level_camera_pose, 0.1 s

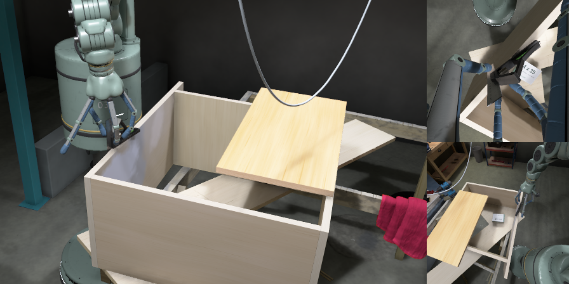R -238 639 1138, 7 99 12, 87 0 -49, 45, tips 0 -29 192, 137 -44 167, 17 23 192, -17 23 192, -137 -44 167. Camera 1753, 3 49 87, 100 -5 0
R441660535507599512587500451045t500500500i500500500m500500500r500500500l500500500

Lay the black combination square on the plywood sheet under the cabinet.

R441660535507599512587500451041t500504500i502500499m498497500r502497500l498500499
